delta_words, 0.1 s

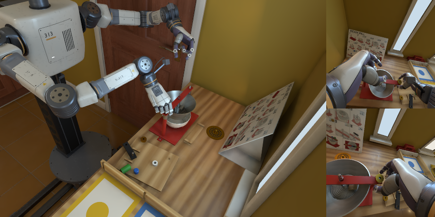R 62 658 686, 22 97 13, 53 -1 -85, 28, tips 15 17 124, 15 77 125, 6 44 73, -10 42 63, -22 40 57. L 120 479 848, -18 65 -74, -97 1 24, 19, tips 15 -23 125, 15 -71 125, 7 -43 74, -10 -40 66, -21 -39 60. Base. Camera 1686, 5 69 72, 100 -8 0

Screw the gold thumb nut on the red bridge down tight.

R right 1 up 1 away 1 tipnear 5 ccw 2 tipleft 8 open 1t500500500i501500500m500500501r500500502l500500500 L right 0 close 1t500500500i500501500m500500500r500500499l500500499 B500500500
